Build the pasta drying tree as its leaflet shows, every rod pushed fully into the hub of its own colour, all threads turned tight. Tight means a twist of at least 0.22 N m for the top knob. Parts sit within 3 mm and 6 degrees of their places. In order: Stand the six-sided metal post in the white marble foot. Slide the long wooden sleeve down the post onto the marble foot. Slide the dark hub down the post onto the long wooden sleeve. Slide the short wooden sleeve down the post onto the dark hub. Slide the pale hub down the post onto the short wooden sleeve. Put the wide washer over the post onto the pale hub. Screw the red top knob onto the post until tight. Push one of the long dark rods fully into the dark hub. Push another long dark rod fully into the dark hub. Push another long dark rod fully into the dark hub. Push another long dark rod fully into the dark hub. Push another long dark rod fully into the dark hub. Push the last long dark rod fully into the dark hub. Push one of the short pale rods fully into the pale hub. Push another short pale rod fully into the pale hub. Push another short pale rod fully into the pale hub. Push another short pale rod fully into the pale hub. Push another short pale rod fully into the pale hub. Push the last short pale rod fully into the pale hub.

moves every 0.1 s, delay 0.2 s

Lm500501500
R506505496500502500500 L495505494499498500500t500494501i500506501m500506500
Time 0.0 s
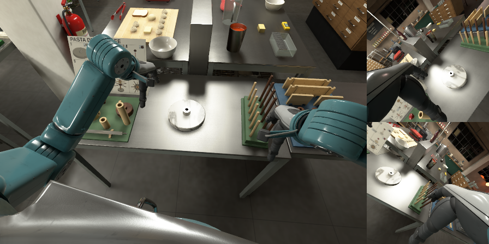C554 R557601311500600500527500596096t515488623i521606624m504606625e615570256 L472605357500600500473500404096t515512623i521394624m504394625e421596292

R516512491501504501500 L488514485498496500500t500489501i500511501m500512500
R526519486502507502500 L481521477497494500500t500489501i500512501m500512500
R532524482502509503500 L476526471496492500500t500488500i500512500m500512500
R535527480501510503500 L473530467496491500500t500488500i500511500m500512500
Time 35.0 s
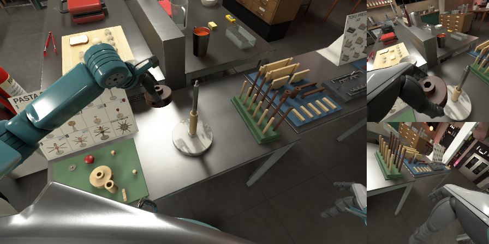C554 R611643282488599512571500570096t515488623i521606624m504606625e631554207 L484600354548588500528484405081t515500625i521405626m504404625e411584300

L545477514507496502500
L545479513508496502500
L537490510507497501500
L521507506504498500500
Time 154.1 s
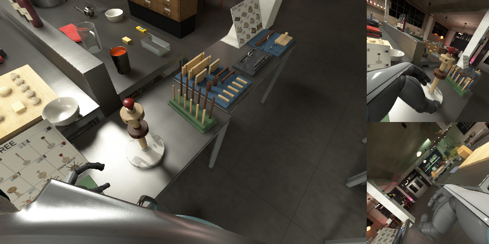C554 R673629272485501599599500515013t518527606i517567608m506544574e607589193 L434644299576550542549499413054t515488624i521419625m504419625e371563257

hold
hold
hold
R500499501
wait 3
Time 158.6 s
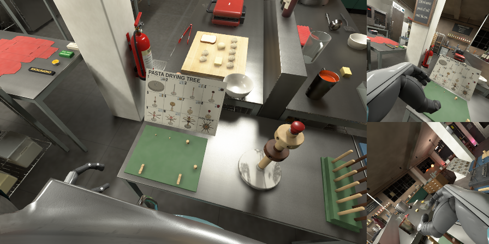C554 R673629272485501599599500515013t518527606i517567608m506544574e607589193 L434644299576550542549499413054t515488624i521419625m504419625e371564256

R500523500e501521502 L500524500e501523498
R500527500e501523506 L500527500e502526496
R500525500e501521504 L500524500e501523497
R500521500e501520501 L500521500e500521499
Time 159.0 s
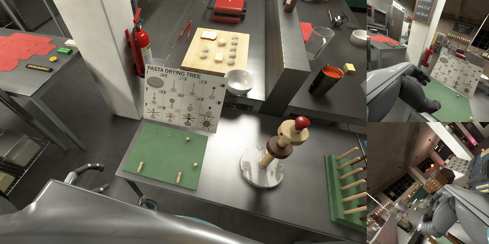C554 R672630272485501599599500515013t518527606i517567608m506544574e607590194 L434645299576550542549499413054t515488624i521419625m504419625e372565255

R500520500e501519499 L500520500e500520499
R500521500e501520500 L500521500e500521499
R500522500e500521501 L500522500e500521500
R501520500e500520500 L500521500e500520501
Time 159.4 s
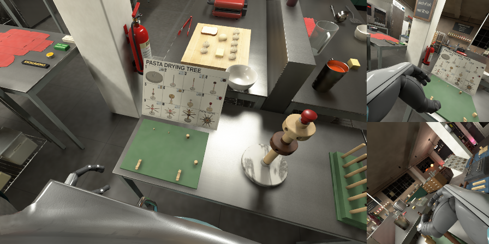C554 R672631271485501599599500515013t518527606i517567608m506544574e608590193 L434645298576550542549499413054t515488624i521419625m504419625e372565253

R500520500e501520500 L500520500e500520500
R500520500e501519499 L500519500e500519500
R500521500e501520500 L500521500e500520500
R500521500e501520500 L500522500e500521501
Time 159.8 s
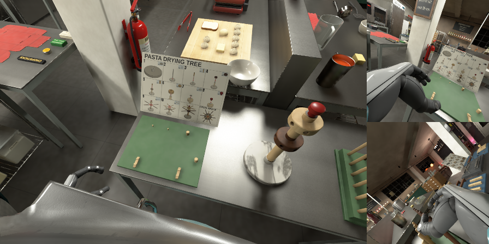C554 R672631270485501599599500515013t518527606i517567608m506544574e608589192 L434645297576550542549499413054t515488624i521419625m504419625e372565252

R500521500e501520500 L500521500e500521501
R500521500e500520500 L500520500e500520501
R500522500e500520501 L500521500e500520500
R500522500e500520501 L500522500e501521500
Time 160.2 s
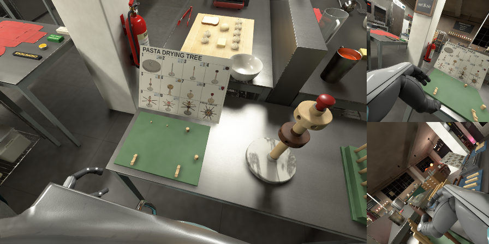C554 R672631268485501599599500515013t518527606i517567608m506544574e608589191 L433645296576550542549499413054t515488624i521419625m504419625e371565251

R500521500e501520500 L500521500e500520500
R500520500e501520499 L500521500e500520501
R500521500e501520499 L500521500e500520501
R500518500e501519498 L500518500e500518502
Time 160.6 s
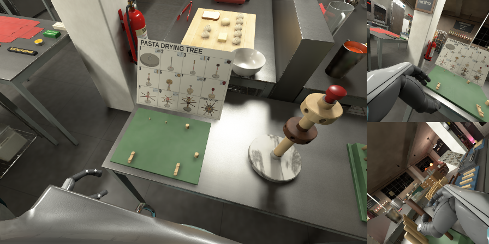C554 R671631267485501599599500515013t518527606i517567608m506544574e607588190 L433645294576550542549499413054t515488624i521419625m504419625e371565250

R500514500e501515496 L500514500e499514503
R500508500e501509497 L500509500e499509501
hold
hold
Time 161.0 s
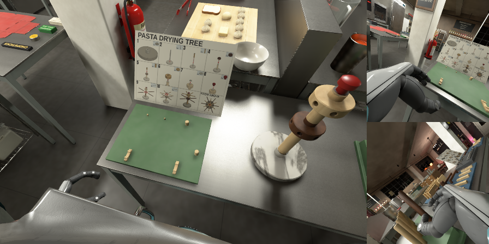C554 R671629265485501599599500515013t518527606i517567608m506544574e607586186 L432643292576550542549499413054t515488624i521419625m504419625e370562249

R500501500
hold
hold
R502501507500498501500
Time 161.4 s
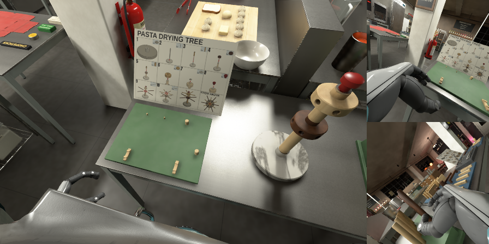C554 R671629265485501599599500515013t518527606i517567608m506544574e607585186 L432643292576550542549499413054t515488624i521419625m504419625e370562248

R504501514500497501500
R503501517
R499501514
R498501508500500500500
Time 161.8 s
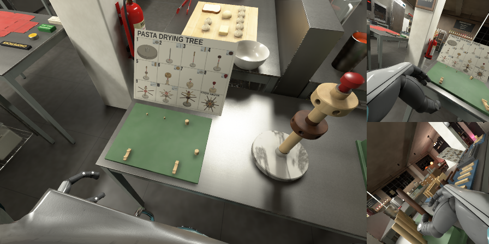C554 R672629269482500598598500518013t518527606i517567608m506544574e609586191 L432643292576550542549499413054t515488624i521419625m504419625e370562248

hold
hold
hold
hold
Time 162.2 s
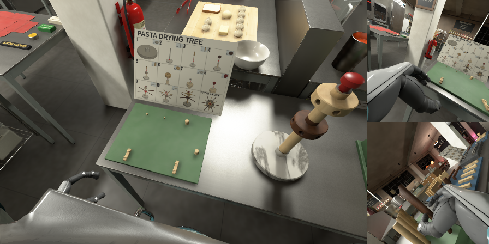C554 R671629272482500598598501518013t518527606i517567608m506544574e609587192 L432643292576550542549499413054t515488624i521419625m504419625e370562248

hold
R500500499
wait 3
Rt500505500i501495500
hold
Ri501495500
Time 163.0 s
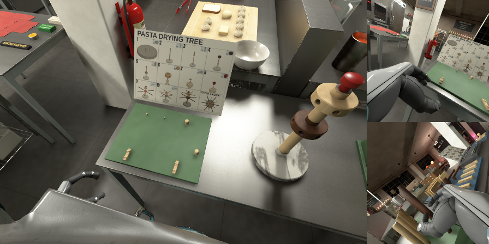C554 R671629271482500598598501518012t518528606i517566608m506544574e609586192 L432643292576550542549499413054t515488624i521419625m504419625e370562248

Ri500495500
Rt500501500i500495500
Rt500501500i500495500
Rt500503500i501495500
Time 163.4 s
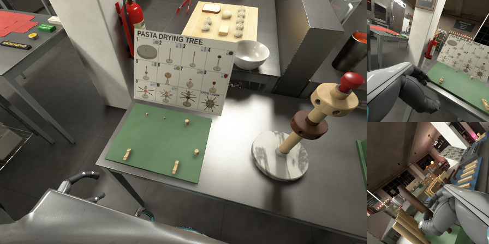C554 R671629271482500598598500518004t518532606i518560608m506544574e609586192 L432643292576550542549499413054t515488624i521419625m504419625e370562248

Rt500503500i501495500
Rt500500499i500498499
Rt501503498i501496497m500500498
Rt501506496i501494495m500500497
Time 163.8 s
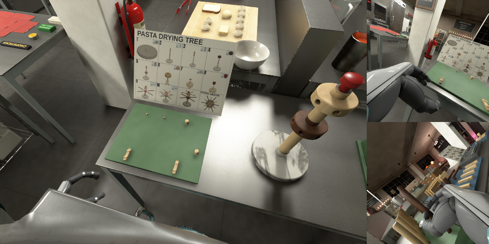C554 R671629271482500598598501518001t517533607i519556609m506544574e609586192 L432643292576550542549499413054t515488624i521419625m504419625e370562248

Rt501507496i501494496m500500497
R501495500t500508497i501493497m500500497
R501486500m500500497
R499478500t501507497m500500497
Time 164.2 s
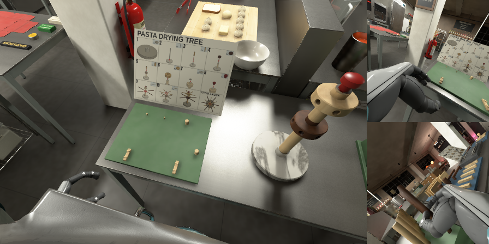C554 R671629271482500598598501518000t518535605i519556608m506544570e609586191 L432643292576550542549499413054t515488624i521419625m504419625e370562248

R498473500i502492496m500500497
R494473500498504498500
R486476499496509495500m500500497
R479478498494512492500
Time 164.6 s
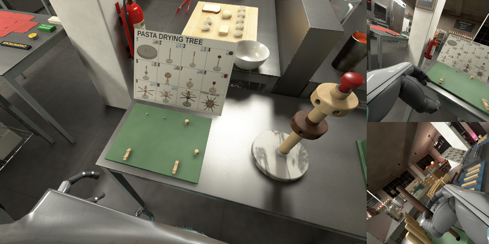C554 R670618271485502599599500515000t518535606i520555608m506544567e608581182 L432643292576550542549499413054t515488624i521419625m504419625e370562248

R476477498492514491500m500500497
R476476500492514491500
R476475502492513491500
R475474506491512491500m500501499
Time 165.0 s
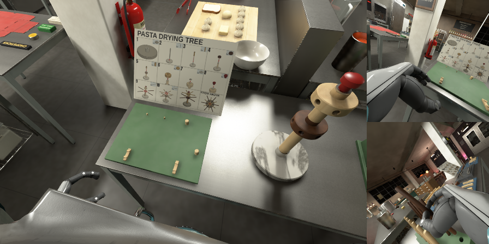C554 R662609271505514599599489496000t518535606i520555608m506544564e586593174 L432643292576550542549499413054t515488624i521419625m504419625e370562248

R475472511489512490500
R475468519488510491500
R475465526487508492500e473520547
R477464532486505493500
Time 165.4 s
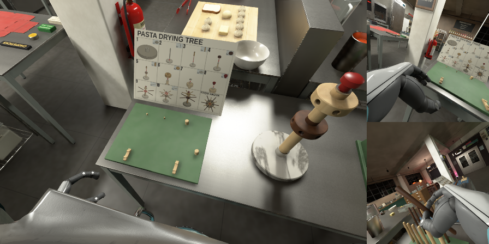C554 R652597275525528593595473483000t518535606i520555608m506545563e562608190 L432643292576550542549499413054t515488624i521419625m504419625e371562248

R480465537486502495500e513508537
R482467541486500498500e535502529
R484469542486499499500e551496528
R485472543486498501500e550493540
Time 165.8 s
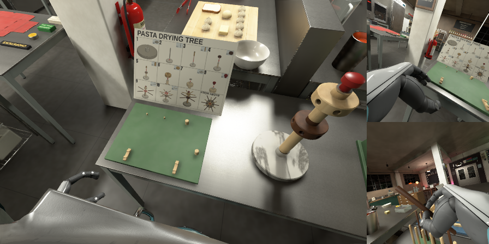C554 R643582290531544584592463485000t518535606i520555608m506545563e566611207 L432643292576550542549499413054t515488624i521419625m504419625e370562248

R485475545486497502500e541489555
R485477548485497503500e533484564
R486479549485496504500e526477566
R486482549486496506500e518472565
